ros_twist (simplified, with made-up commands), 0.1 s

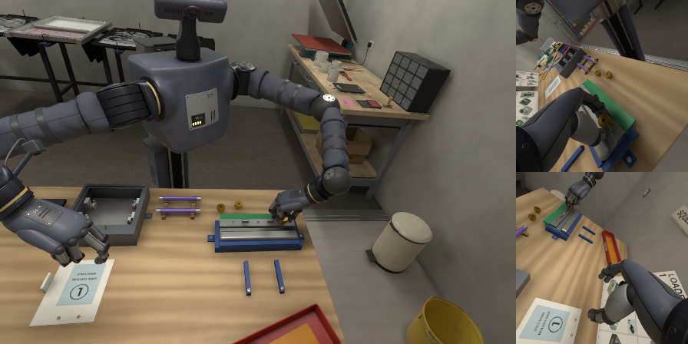R 327 -463 200, 0 0 -100, 80 60 0, 62, tips 15 8 125, 24 86 125, 6 86 125, -10 40 66, -22 39 60. L 487 26 67, 1 -1 -100, 87 49 0, 21, tips 16 -29 124, 24 -65 125, 6 -65 125, -10 -42 56, -22 -42 51. Base. Camera 733 -495 670, -46 64 -61, 74 66 13

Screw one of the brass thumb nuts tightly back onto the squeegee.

right_twist: {linear: {x: 0.000, y: 0.000, z: 0.000}, angular: {x: 0.00, y: 0.00, z: 0.00}}
right_gripper: {position: 0.063}
right_thumb: {thumb_x: 0.000, thumb_y: 0.000, thumb_z: 0.000}
right_index: {index_x: 0.000, index_y: 0.000, index_z: 0.000}
right_middle: {middle_x: 0.000, middle_y: 0.000, middle_z: 0.000}
right_ring: {ring_x: 0.000, ring_y: 0.000, ring_z: 0.000}
right_little: {little_x: 0.000, little_y: 0.000, little_z: 0.000}
left_twist: {linear: {x: 0.004, y: 0.003, z: -0.002}, angular: {x: -0.02, y: 0.01, z: -2.08}}
left_gripper: {position: 0.005}
left_thumb: {thumb_x: 0.011, thumb_y: -0.012, thumb_z: 0.002}
left_index: {index_x: 0.002, index_y: 0.017, index_z: 0.001}
left_middle: {middle_x: 0.001, middle_y: 0.021, middle_z: -0.003}
left_ring: {ring_x: 0.005, ring_y: -0.015, ring_z: -0.015}
left_little: {little_x: 0.000, little_y: 0.000, little_z: 0.000}
cmd_vel: {linear: {x: 0.000, y: 0.000}, angular: {z: 0.00}}
